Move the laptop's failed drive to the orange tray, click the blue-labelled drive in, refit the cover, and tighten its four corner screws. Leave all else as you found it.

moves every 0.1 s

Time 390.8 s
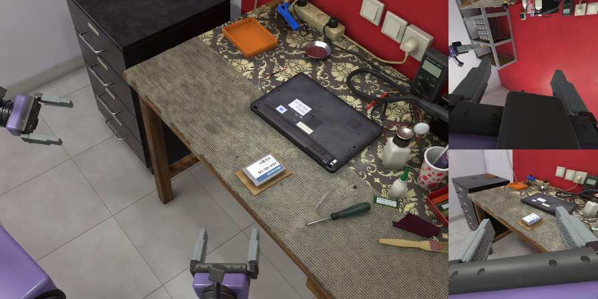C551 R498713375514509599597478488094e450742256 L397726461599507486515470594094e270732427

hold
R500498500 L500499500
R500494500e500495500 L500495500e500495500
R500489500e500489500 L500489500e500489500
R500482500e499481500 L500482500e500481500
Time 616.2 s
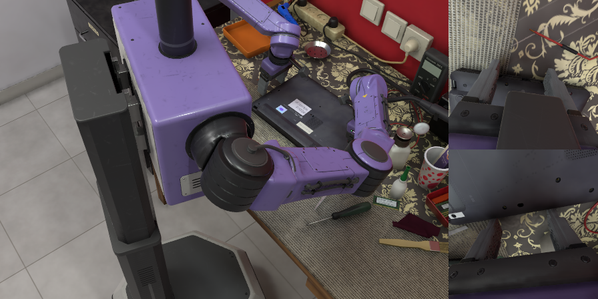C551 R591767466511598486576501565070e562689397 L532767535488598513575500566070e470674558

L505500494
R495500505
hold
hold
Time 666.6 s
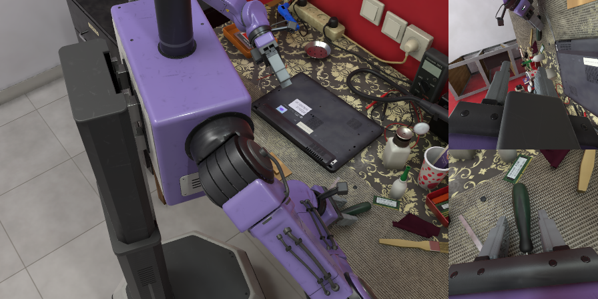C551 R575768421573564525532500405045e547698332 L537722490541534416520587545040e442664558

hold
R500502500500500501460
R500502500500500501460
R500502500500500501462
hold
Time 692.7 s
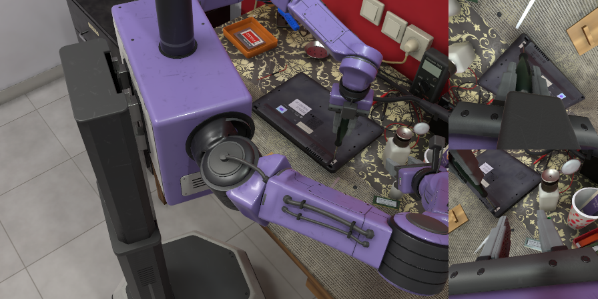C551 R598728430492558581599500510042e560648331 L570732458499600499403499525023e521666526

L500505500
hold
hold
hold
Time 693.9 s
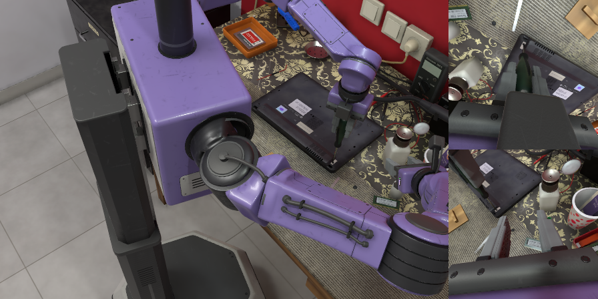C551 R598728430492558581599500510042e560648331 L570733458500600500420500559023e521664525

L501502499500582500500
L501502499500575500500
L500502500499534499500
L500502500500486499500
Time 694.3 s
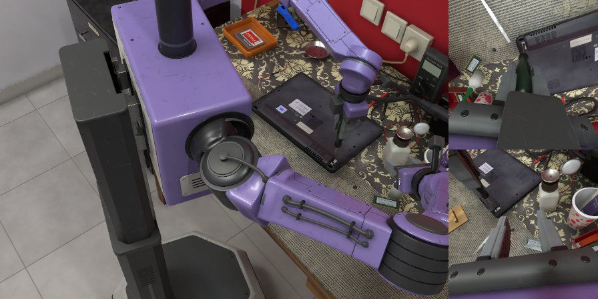C551 R598728430492558581599500510042e560648331 L570733458499600500482499598023e522659524

L500502501500447499500
L500502501500427500500
L500502501500419500500e496521504
L500502501500416500500
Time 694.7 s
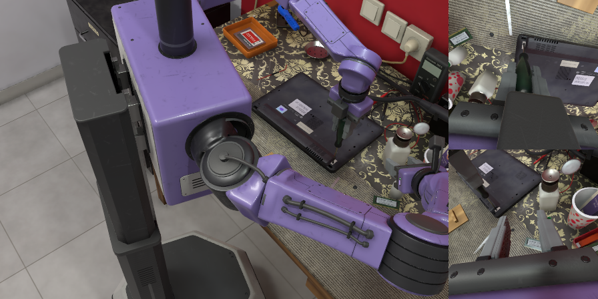C551 R598728430492558581599500510042e560648331 L570733458500600500428500570023e521663525

L499502501499416500500
L499502501499415500500
L499502501499415500500
L499502500499419501500
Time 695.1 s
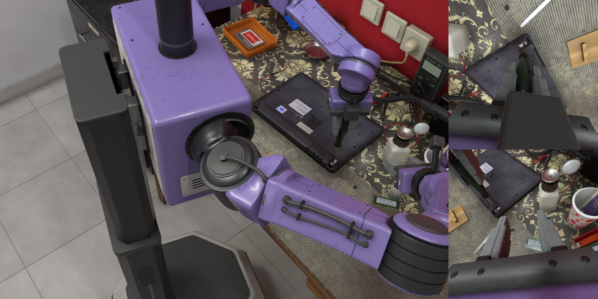C551 R598728430492558581599500510042e560648331 L570733458500600500401500488023e520669526

L499502500499440501500
hold
hold
L499502500500494500500
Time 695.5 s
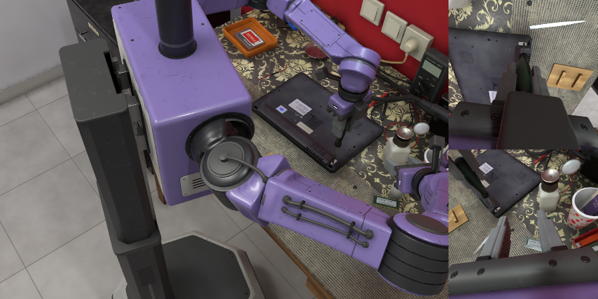C551 R598728430492558581599500510042e560648331 L570733459500600500418500442023e519673526

hold
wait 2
L500502500
hold
L500500500
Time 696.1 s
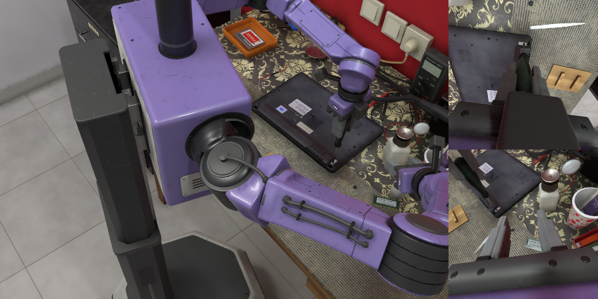C551 R598728430492558581599500510042e560648331 L570733459500600500420500440023e519673526

L500499499
L501499498
L502499497
L503499496
L501495498500499500500
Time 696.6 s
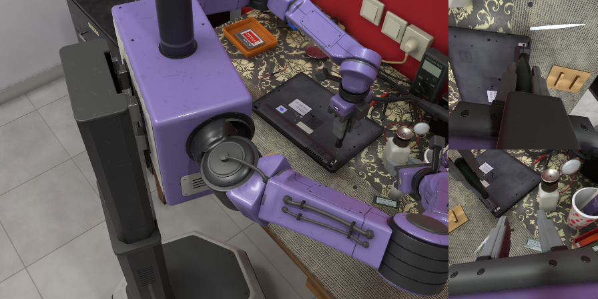C551 R598728430492558581599500510042e560648331 L570733458500600500420500440023e520673525

L492483510500495500500
L480472525500490500500
L465474543500486500500
R497502506 L453484556500485501500
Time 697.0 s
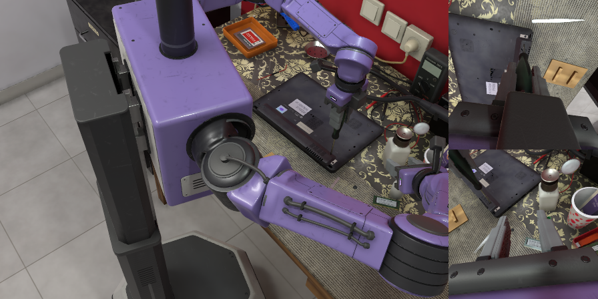C551 R598728429492558581599500510042e560648331 L567728461501600500424500435023e516670531

R489510523499500500500 L446494564500484501500
R481519543498500500500 L443499568500484501500
R475526558 L442500569500484501500
R472529565497500499500 L441501569500484501500
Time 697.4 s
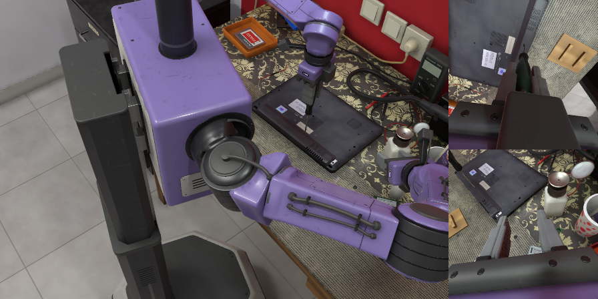C551 R594732439491559581599500511042e565650337 L550726483501600500437500422023e497670549

R470531567497500499500 L441501569500483501500
R469531568497500499500 L441501568500483501500
R469531568497501499500 L442503567501483501500
R470531568497501499500 L447505561501485501500
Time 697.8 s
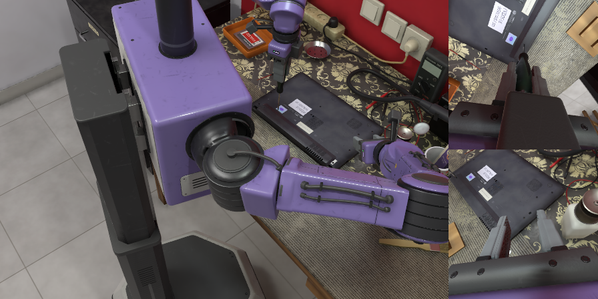C551 R586741457491561579599500511042e572655354 L534726501501600499450500413023e468666559

R470532568497501499500 L462505543501489501500
R472534563497500499500 L478503525
R478536550
R485537534 L498501503500499501500
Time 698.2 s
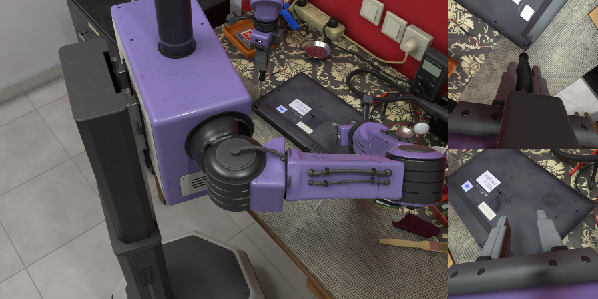C551 R576752480491564576599500511042e574663374 L522727515500600500461500408023e452663560

R492532518500501500500
R497525508500501500500
R499517502
R500511500
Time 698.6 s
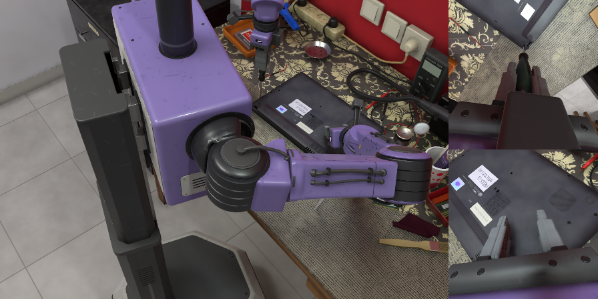C551 R574761484492564576599500511042e572671379 L522727515500600500461500408023e452663560

R500508500
R500506500
R500506501
R500506501
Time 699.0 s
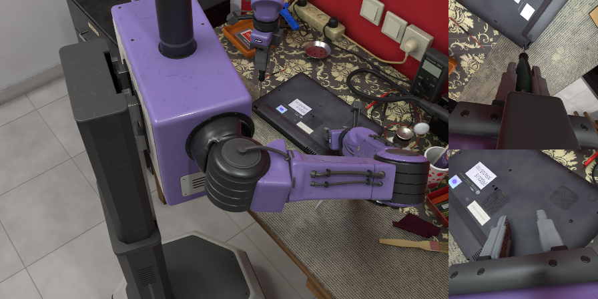C551 R574763484492564576599500510042e572673379 L522727515500600500461500408023e452663560

R500508501
R500509501
hold
hold
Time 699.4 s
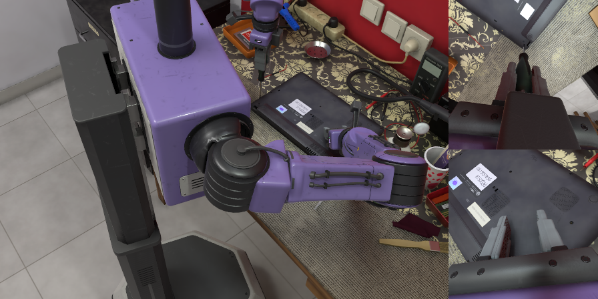C551 R574763485492563577599500510042e572674379 L522727515500600500461500408023e452663560

hold
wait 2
L502500501
L503500502
hold
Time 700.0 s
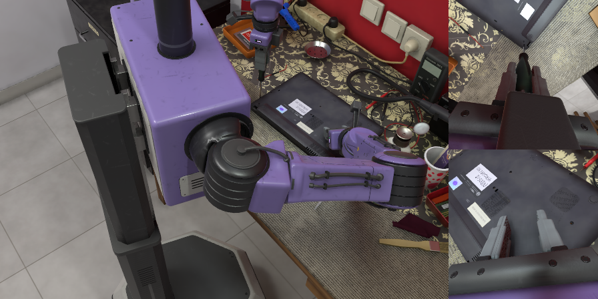C551 R574763485492563577599500510042e572674379 L522727515500600500461500408023e452663560

hold
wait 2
R501506498
R501503497
R501501497
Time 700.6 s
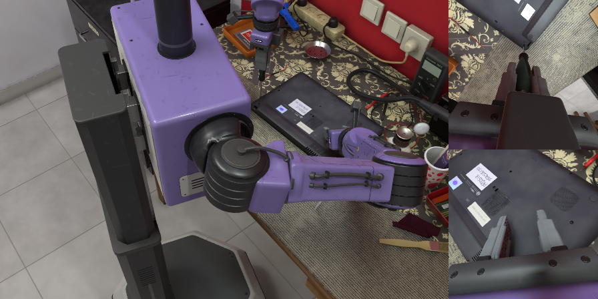C551 R574763485492563577599500510042e572673379 L522727515500600500461500408023e452663560

R501495497
R503477493
R506457486
R513450470501500500500
